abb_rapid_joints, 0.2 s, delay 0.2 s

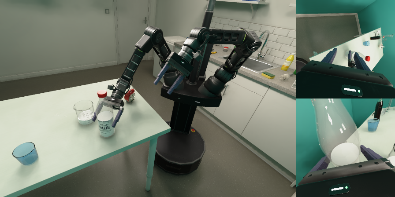R joints -3 30 -44 113 133 41 29, 638 -448 946, 90 -6 -43, -7 -100 0, 110. L joints -18 34 36 76 -40 55 -108, 574 -165 1185, 46 -42 -78, 13 -84 53, 66. Torso joints 544. Camera 1156 -100 1516, -80 -18 -57, -26 96 6
T_ROB_R: MoveAbsJ [-3.4,30.1,-44.0,113.5,133.5,41.2,28.6], vmax, fine, tool0;
T_ROB_R: g_MoveTo 109.9;
T_ROB_L: MoveAbsJ [-17.6,33.9,35.6,75.5,-40.3,54.7,-107.8], vmax, fine, tool0;
T_ROB_L: g_MoveTo 66.0;
Set_torso [543.9];

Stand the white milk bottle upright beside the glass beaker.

T_ROB_R: MoveAbsJ [-6.3,20.7,-46.0,119.4,126.8,34.6,29.6], vmax, fine, tool0;
